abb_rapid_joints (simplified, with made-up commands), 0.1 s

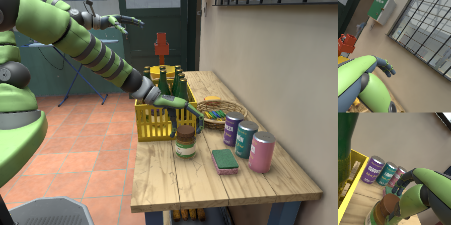R joints -17 46 6 99 70 -49 -61, 757 -75 96, 31 -10 -94, 90 -28 33, 80, tips 15 -8 144, 23 87 144, 6 88 144. L joints -1 -14 -2 137 32 -30 24, 582 324 397, 85 -38 -35, -46 -88 -15, 118, tips 15 27 141, 23 -110 144, 6 -110 144. Torso joints 400. Camera 668 -722 485, 5 90 -44, 100 -7 -2
T_ROB_R: MoveAbsJ [-16.6,45.7,5.8,98.7,69.9,-48.5,-61.0], v10, fine, tool0;
T_ROB_R: g_MoveTo 80.3;
T_ROB_R: Set_thumb [15.2,-7.9,143.8];
T_ROB_R: Set_index [22.9,86.7,144.0];
T_ROB_R: Set_middle [5.7,88.1,143.9];
T_ROB_L: MoveAbsJ [-1.5,-14.4,-2.1,136.6,31.6,-30.2,23.6], v10, fine, tool0;
T_ROB_L: g_MoveTo 118.1;
T_ROB_L: Set_thumb [15.1,27.5,140.9];
T_ROB_L: Set_index [23.2,-110.2,143.8];
T_ROB_L: Set_middle [6.1,-110.3,143.7];
Set_torso [400.0];

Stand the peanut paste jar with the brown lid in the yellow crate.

T_ROB_R: MoveAbsJ [-16.5,46.3,5.7,98.9,68.9,-48.6,-59.8], v80, fine, tool0;
T_ROB_R: g_MoveTo 77.6;
T_ROB_R: Set_thumb [15.2,-5.9,143.8];
T_ROB_R: Set_index [23.0,86.7,144.0];
T_ROB_R: Set_middle [5.7,86.1,143.9];
T_ROB_L: MoveAbsJ [-1.5,-14.5,-2.2,136.6,31.6,-30.2,23.6], v10, fine, tool0;
